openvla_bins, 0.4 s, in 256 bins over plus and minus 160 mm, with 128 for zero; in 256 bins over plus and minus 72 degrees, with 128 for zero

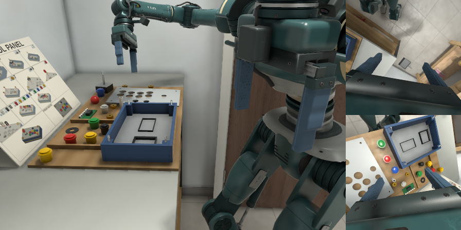R -155 -171 905, 10 99 -7, -23 -4 -97, 110. L 121 3 336, 1 91 42, 32 39 -86, 110. Base. Camera 401, -1 -91 -42

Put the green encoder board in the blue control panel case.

110 155 108 138 123 124 255 128 128 128 128 128 128 255 128 128 128
